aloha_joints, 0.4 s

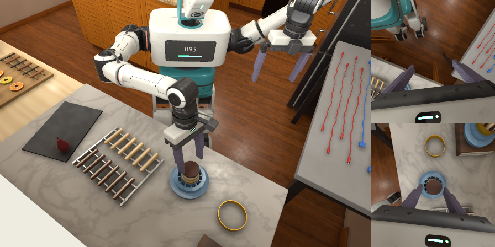R joints 104 9 -85 60 -86 90 11, 594 -21 1003, 19 13 -97, 65 -76 3, 70. L joints -10 133 42 104 -41 100 -141, 338 283 1136, 0 0 -100, 0 100 0, 128. Torso joints 287. Base. Camera 936 -85 1618, -63 7 -77, 5 100 5
[-0.172, 2.326, 0.731, 1.820, -0.718, 1.746, -2.456, 1.00, 1.812, 0.165, -1.492, 1.049, -1.493, 1.570, 0.192, 0.54, 0.287, 0.000, 0.000, 0.000]

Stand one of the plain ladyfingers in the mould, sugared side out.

[-0.172, 2.326, 0.731, 1.820, -0.719, 1.746, -2.456, 1.00, 1.833, 0.245, -1.434, 1.221, -1.409, 1.717, -0.459, 0.54, 0.287, 0.000, 0.000, 0.000]
